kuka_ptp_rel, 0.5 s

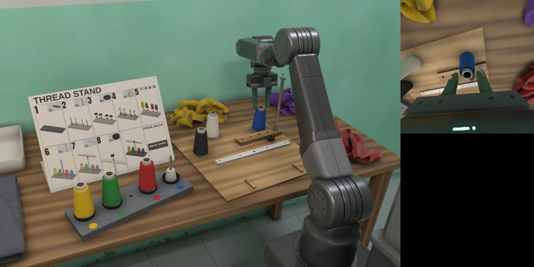R joints 8 53 47 0 90 -3, 667 -157 123, -18 2 -98, -8 -100 0, 42. Torso joints 357. Base. Camera -488 649 777, 78 -37 -50, -41 -91 3

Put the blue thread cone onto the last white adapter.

PTP_REL {A1 -0.02, A2 0.38, A3 0.07, A4 0.02, A5 -0.38, A6 0.02}
GRIP(20.3)
